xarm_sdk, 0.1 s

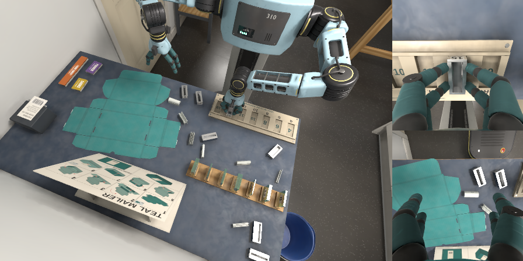R 332 -341 201, 0 0 -100, 0 100 0, 112, tips 19 -66 131, 19 66 131, -19 66 131, -19 -66 131. L 342 2 41, -1 0 -100, -1 -100 0, 24, tips 19 19 130, 19 -21 130, -19 -20 130, -19 20 130. Base. Camera 875 4 830, -41 -14 -90, -35 94 2
right.set_servo_cartesian([332.2, -341.3, 200.9, 179.9, -0.1, 180.0])
right.set_gripper_position(850)
right.move_thumb(18.6, -65.9, 131.1)
right.move_index(18.6, 65.8, 131.2)
right.move_middle(-18.6, 65.7, 131.2)
right.move_ring(-18.6, -65.7, 131.2)
left.set_servo_cartesian([342.3, 2.3, 41.0, -179.9, 0.5, -0.8])
left.set_gripper_position(180)
left.move_thumb(18.6, 19.1, 129.9)
left.move_index(18.6, -20.8, 130.3)
left.move_middle(-18.6, -20.3, 130.5)
left.move_ring(-18.6, 19.7, 130.2)
base.move(0.0, 0.0, 0.0)

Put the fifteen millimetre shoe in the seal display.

right.set_servo_cartesian([332.7, -340.8, 200.9, 180.0, -0.1, 180.0])
right.move_index(18.6, 65.7, 131.2)
left.set_servo_cartesian([342.4, 1.7, 37.5, -179.1, 0.0, -0.9])
left.set_gripper_position(66)
left.move_thumb(18.6, 1.6, 122.8)
left.move_index(18.6, 6.9, 117.8)
left.move_middle(-18.6, 7.3, 118.0)
left.move_ring(-18.6, -6.9, 117.8)
base.move(0.1, 0.0, 0.0)
